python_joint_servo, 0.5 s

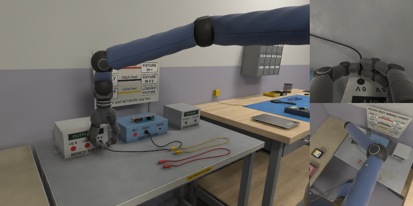R joints 93 11 -111 73 -71 8 73, 879 21 40, 0 0 -100, 16 99 0, 1, tips 0 -15 160, 15 7 162, -15 11 161. Torso joints 766. Base. Camera 146 471 437, 68 -70 -23, -71 -70 3
arm.servo_j([1.617, 0.186, -1.939, 1.272, -1.237, 0.143, 1.268])
arm.gripper.move(0.001)
arm.move_thumb(0.000, -0.015, 0.160)
arm.move_index(0.015, 0.007, 0.162)
arm.move_middle(-0.015, 0.011, 0.161)
torso.move(0.766)
base.move(0.000, 0.000, 0.000)

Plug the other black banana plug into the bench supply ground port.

arm.servo_j([1.617, 0.175, -1.938, 1.242, -1.238, 0.155, 1.249])
arm.gripper.move(0.000)
arm.move_thumb(0.000, 0.006, 0.146)
arm.move_index(0.015, -0.010, 0.150)
arm.move_middle(-0.015, -0.007, 0.151)
